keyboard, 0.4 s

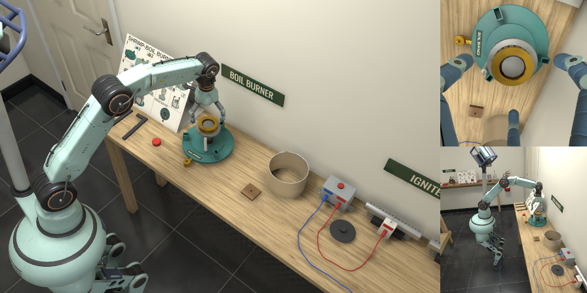R -53 1132 1128, -1 100 7, 82 -3 58, 114, tips 0 -65 147, 57 33 147, -56 33 147. Base. Camera 1330, 0 76 64, 100 0 0

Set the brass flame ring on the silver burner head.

> d1 f10 w1 k2 q5 l1
